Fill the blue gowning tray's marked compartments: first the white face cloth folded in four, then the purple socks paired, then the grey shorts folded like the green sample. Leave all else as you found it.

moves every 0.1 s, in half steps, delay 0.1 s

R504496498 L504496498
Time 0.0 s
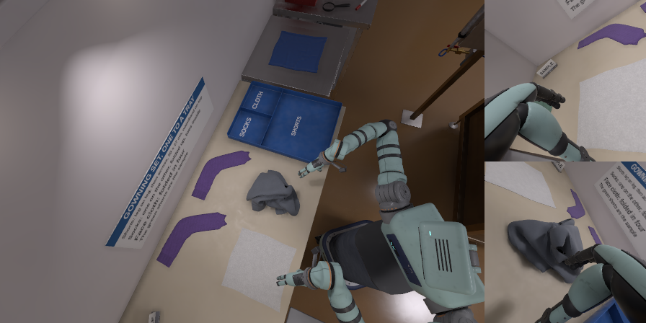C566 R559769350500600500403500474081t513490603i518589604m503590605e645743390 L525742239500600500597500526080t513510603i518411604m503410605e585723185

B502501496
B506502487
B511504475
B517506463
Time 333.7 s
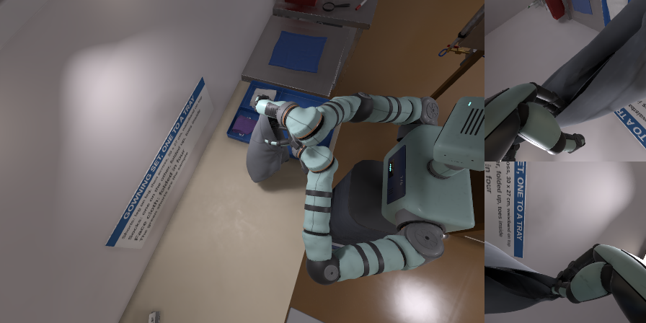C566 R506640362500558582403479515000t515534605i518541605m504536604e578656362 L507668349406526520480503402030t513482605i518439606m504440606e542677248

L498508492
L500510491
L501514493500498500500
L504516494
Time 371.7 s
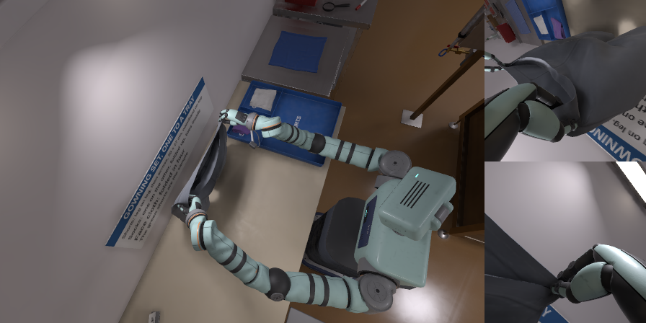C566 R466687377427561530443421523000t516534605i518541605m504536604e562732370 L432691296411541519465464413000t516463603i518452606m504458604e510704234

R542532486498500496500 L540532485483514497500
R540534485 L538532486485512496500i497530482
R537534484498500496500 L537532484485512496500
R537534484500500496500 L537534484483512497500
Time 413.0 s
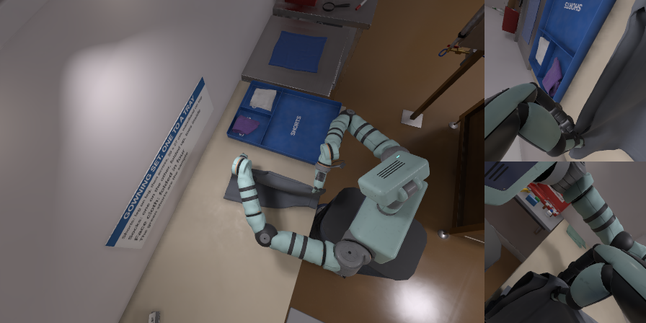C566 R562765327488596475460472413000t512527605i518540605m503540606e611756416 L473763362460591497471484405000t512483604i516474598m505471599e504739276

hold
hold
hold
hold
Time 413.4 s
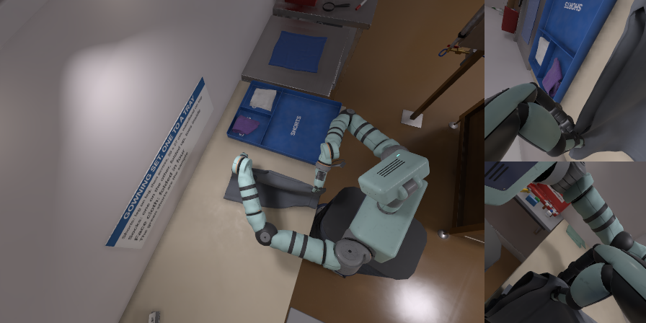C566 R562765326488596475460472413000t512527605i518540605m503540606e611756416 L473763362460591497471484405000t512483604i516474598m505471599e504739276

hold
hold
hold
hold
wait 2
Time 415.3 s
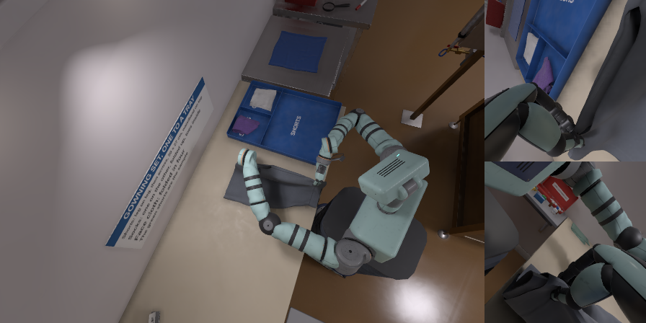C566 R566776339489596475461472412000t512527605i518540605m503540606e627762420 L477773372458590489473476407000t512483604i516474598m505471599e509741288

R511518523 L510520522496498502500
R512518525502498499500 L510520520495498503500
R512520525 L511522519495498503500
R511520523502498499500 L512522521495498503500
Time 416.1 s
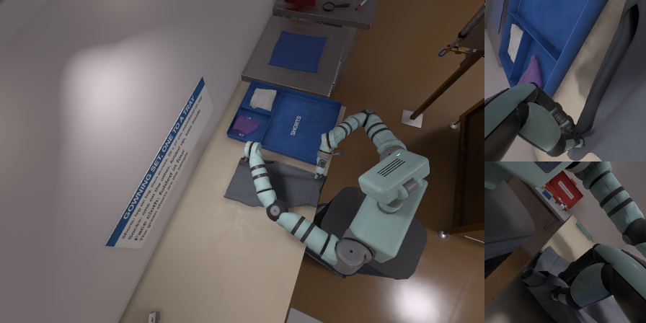C566 R571786349490597476462474411000t512527605i518540605m503540606e640766421 L481784381456588480477467408000t512483604i516474598m505471599e517743301

R503528507504498498500 L505530506496500502500
R504528505504498498500 L504532505495500503500
R504526505504498498500 L504530505495500503500
R505522506504498498500 L507524505
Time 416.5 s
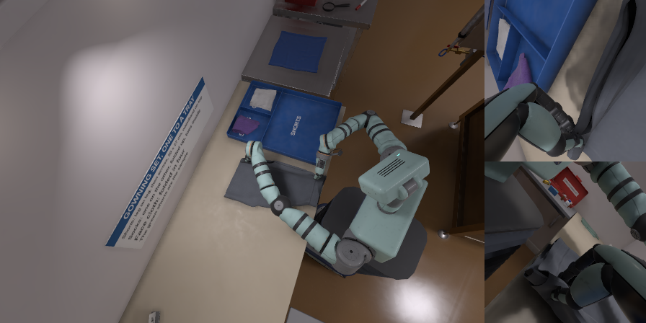C566 R572793352491597478463477410000t512527605i518540605m503540606e643769420 L482792384455586476478464410000t512483604i516474598m505471599e522745306

R506518508 L507518505498500501500
R504512509 L507512505
R503506507 L506506504
R504500503 L504500500
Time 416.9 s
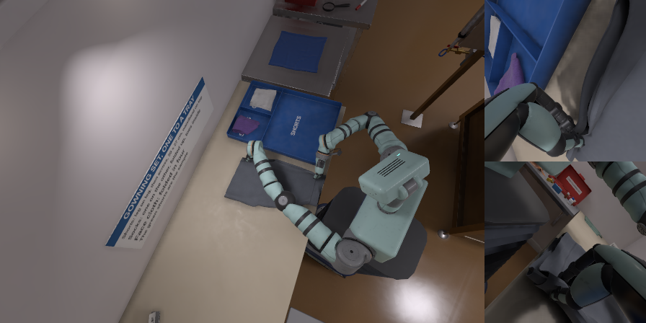C566 R573796354492597479464477410000t512527605i518540605m503540606e645769419 L483796386455586475478463410000t512483604i516474598m505471599e526745310

hold
hold
hold
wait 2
L503496492
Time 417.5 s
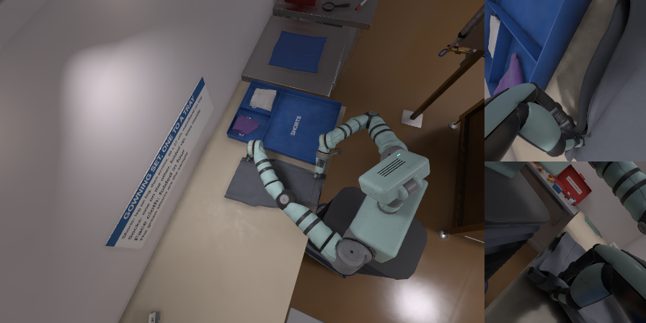C566 R573796354492597479464477410000t512527605i518540605m503540606e645769420 L483796386455586475478463410000t512483604i516473598m505471599e527745311

hold
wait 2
Rt507541476i496475484m502485490 Lt505462483i498510492m500502498
Rt504528488i498488493m501496495 Lt503471491i500498501m499492503
Rt501505498i500508500m500513500 Lt501488499i502478507m499478506
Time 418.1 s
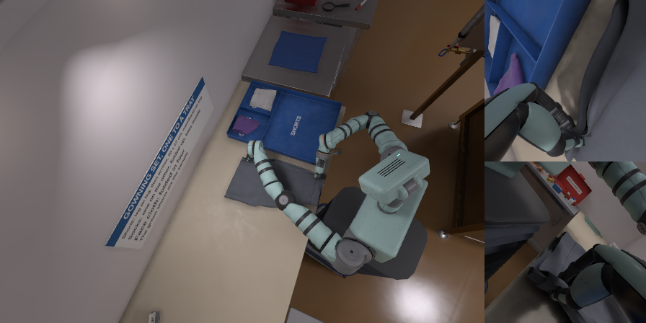C566 R573796354492597479464477410000t512527605i518540605m503540606e645769420 L483796386455586475478463410000t512483604i516473598m504470600e526745310

Rt501493500i500517501m500516500 Lt501498501i503471507m499477505
Rt500490500i499518499m500516499 Lt501503500i501475503m500482501
Rt500488500i499515499m500510499 Lt500506501i499483501m500488501
Rt500495501i499505500m500504500 Lt500502500i499494500
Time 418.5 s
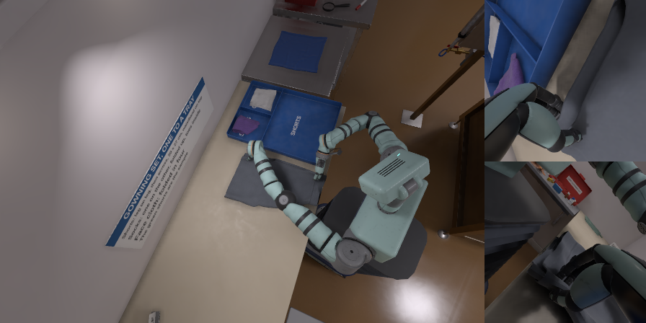C566 R573796354492597479464477410023t512522604i518557605m503557605e645769420 L483796386455586475478463410021t513479604i519444605m503446604e526746310

Rt500499500 Lm500497501
Ri500498500m500499500 Li500501500
Ri500498500
Rt500501500
Ri500501500
Rt501506499i500497499m500498499
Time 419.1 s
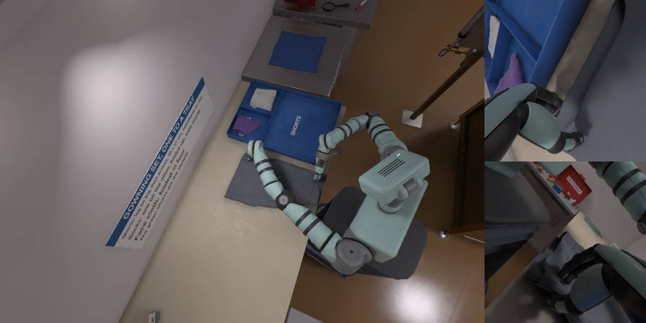C566 R573796354492597479464477410027t512520604i517559605m503559605e645769420 L483796386455586475478463410026t513480604i518441605m503441606e526745310

R502494499503500501500t501506499 L505494496t500501500
R504486503506500499500t500503500i500498500m500499500 L507486501502500499500
R503478507510500497500t500497501i500502501m500502501e490482507 L510478506505500497500t500502500i500499500m500499500
R505468511511502495500t500494501i500503501m500503501 L512470505507500497500t500501500
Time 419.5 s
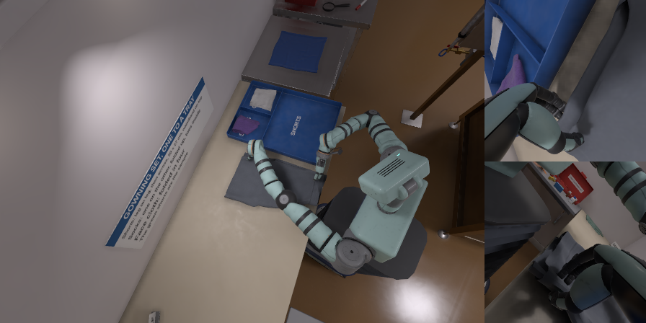C566 R573794356493598483464482409022t513523604i517557605m503558605e644767421 L484794387456587477478464409027t513481604i518441605m503441606e527744311

R506460513513502494500t500493500i500504500m500504500 L513464505510500497500t500502500i500497500m500497500
R504452513513504496500m500503500 L512458503512500497500t500502500
R503448512510506497500i500503500m500503500 L513454498513500496500t500503500i500497500m500497500
R503452510507508497500t500498500i500503500m500503500 L513456494513496496500t500503500
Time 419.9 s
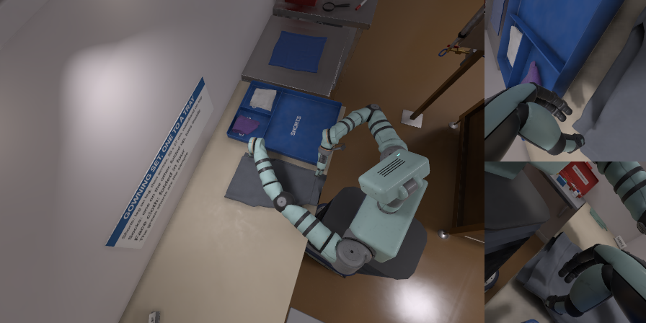C566 R574784359495600492460491409032t513517604i517561605m503562605e643756424 L486785389458589484477473407032t513483604i518438605m503438606e522743307

R500458509505512496500t500497500i500504500m500503500 L511460490513492496500t500504500i500497500m500497500
R498460510503514496500 L509460487511488495500
R496460511504516498500t500496500i500503500m500503500 L508462480510486493500t500503500i500497500m500497500e477488471
R495462512504518498500 L507462474510484493500
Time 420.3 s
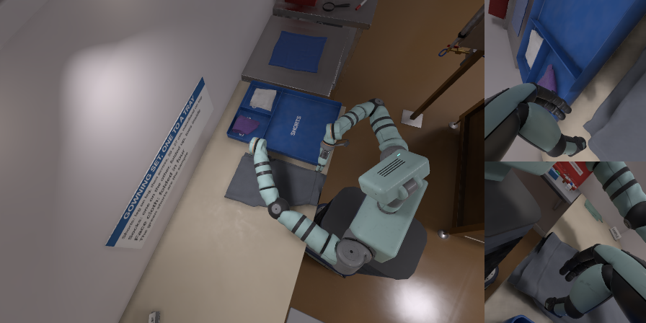C566 R574775362497600496450495413039t513514604i517565605m503565605e643748425 L488777387463592489484482403039t512487604i518435605m503435606e516742299

R494464510502518499500t500496500i500503500m500503500 L506462466508484494500t500503500i500497500m500497500
R491466509502516499500 L506464462508486494500
R487466511502516499500t500497500i500503500m500503500 L504468458510486493500t500503500i500497500m500497500
R486468511504518498500 L501468453510484493500t500503500
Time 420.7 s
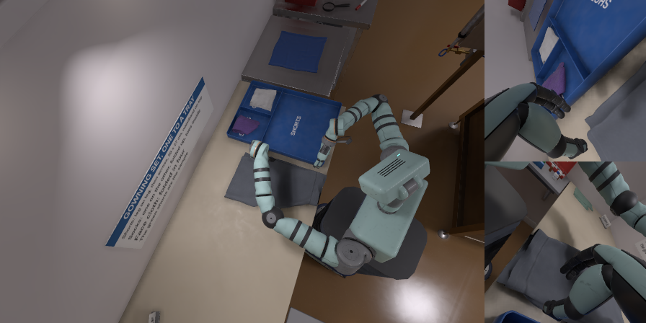C566 R572768365498600497439496421046t513510604i517568605m503568605e643742426 L489770380468594492495489401044t512489604i518432605m503432606e509740289

R486470511504518498500t500497500i500503500m500504500 L501468446508484494500t500503500i500497500m500497500
R483474511502516499500 L502470441507486492500t500503500i500497500
R481476511502516499500t500497500i500503500m500503500 L501472437507486492500t500503500i500497500m500497500
R482480509502516499500 L499476438508486494500
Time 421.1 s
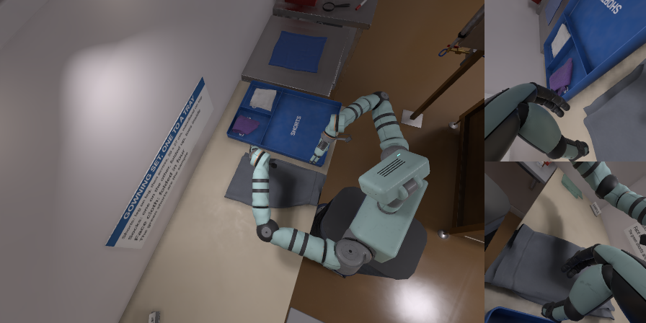C566 R568763368499600499429499429052t512507604i518571605m503572605e642737426 L490764368473596495506496400051t512493604i518429605m503429606e504739276

R483484506502514499500t500498500i500502500m500502500 L499480443506488495500t501502500i500498500m500497500
R485488505502510499500 L499484452505492496500
R491492504502506499500 L499490465503494496500
L501494484t500501500
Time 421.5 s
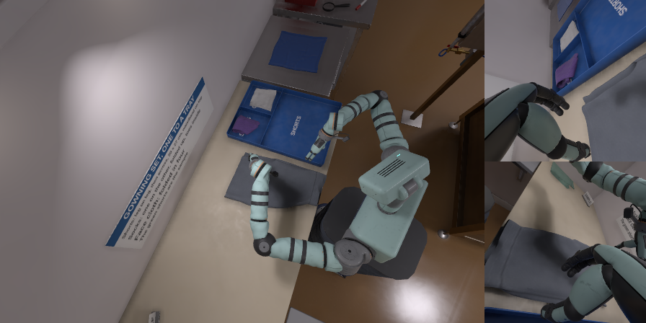C566 R565761370500600500424500435055t512506604i518573605m503574605e640735426 L489761358476597497513501401055t513494604i518427605m503426606e502738265

hold
L502496499
hold
R501496497
hold
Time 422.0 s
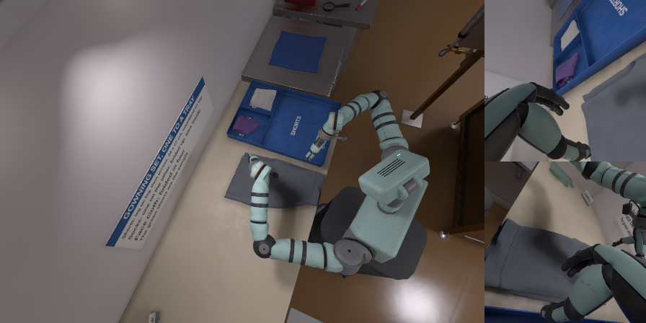C566 R564760370500600500424500435055t512506604i518573605m503574605e640735426 L489761357477597497514500401056t513495605i518427605m503426606e502738265

L500498500
hold
hold
hold
R490500498500506500500t500499500i500501500 L504500489500494500500
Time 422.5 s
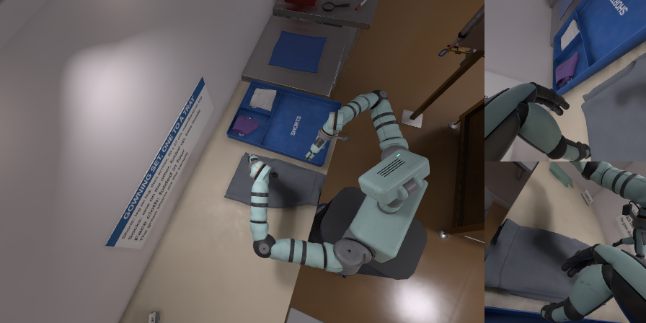C566 R564760370500600500424500435055t512506604i518573605m503574605e639735426 L489761357477597497514500401056t513495605i518427605m503426606e502738265

R478504500500514500500t500498500i500502500m500501500 L508504480501488497500t500501500i500499500m500499500
R468506502500518500500 L512508474503484496500
R459508502500522500500t500498500m500502500 L512512470502478495500t500502500i500498500m500499500
R453512503501526502500 L514516464504474494500
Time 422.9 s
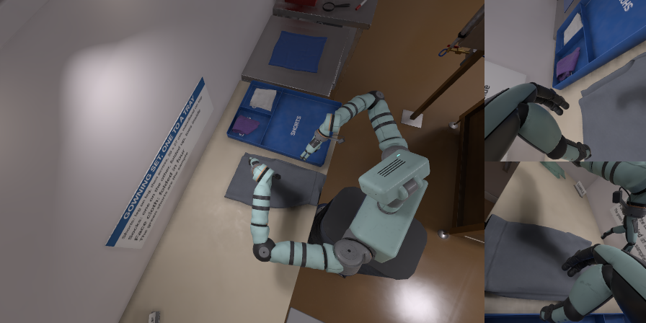C566 R557762371501600500416500446058t512504604i518575605m503575605e634736425 L491763352480598495526501404057t513496605i518426605m503425606e501738260

R450514502501530502500t500498500i500501500 L515516462504472494500i500498500m500498500
R450516502501530502500 L516518464502472495500t500501500
R452518501501530502500i500502500m500501500 L516520465501472493500t500502500
R453518500501530502500 L515518466503472492500i500499500
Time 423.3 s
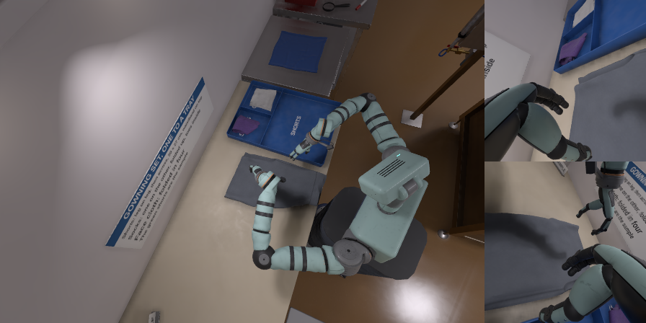C566 R546767372500600500406500466061t512502604i518576605m503576605e625737423 L494768345485599494547502412061t513497605i518424605m503424606e501738254

R455518499501530502500t500498500i500502500m500502500 L514520469504472494500t500502500i500498500m500499500
R457522499501532502500 L515520471504472494500
R458522500501532502500i500502500m500502500 L513520472502472495500m500498500
R460522500501530502500i500501500 L512522474501472493500t500501500
